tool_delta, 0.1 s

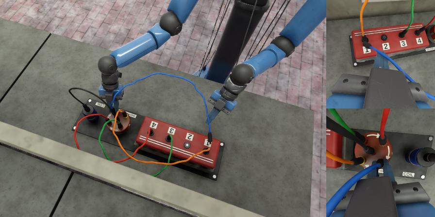R -200 875 389, -2 90 -43, -100 0 5, 17. L 210 791 306, -41 75 -51, -78 0 63, 0. Base. Camera 1007, 3 91 41, 100 -3 0

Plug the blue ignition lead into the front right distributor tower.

R501500495500501500483 L499500499500500500500
